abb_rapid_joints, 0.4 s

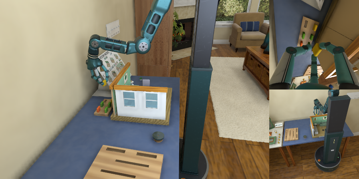R joints -21 19 87 -11 -88 -151, 453 144 179, -32 4 -95, -94 16 32, 31, tips 0 -18 152, 23 14 155, -23 14 155. Torso joints 838. Base. Camera -1 1113 631, 22 -87 -44, -97 -23 -5
MoveAbsJ [-21.0,19.2,86.8,-11.1,-87.7,-151.3], vmax, fine, tool0;
g_MoveTo 31.3;
Set_thumb [0.0,-17.7,152.3];
Set_index [23.5,13.5,155.0];
Set_middle [-23.4,13.5,155.0];
Set_torso [837.9];
Set_base [0.0,0.0,0.0];

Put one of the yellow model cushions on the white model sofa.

MoveAbsJ [-21.9,9.2,120.0,-14.3,-107.1,-133.5], vmax, fine, tool0;
g_MoveTo 16.3;
Set_index [18.8,10.7,153.5];
Set_middle [-18.8,10.7,153.5];
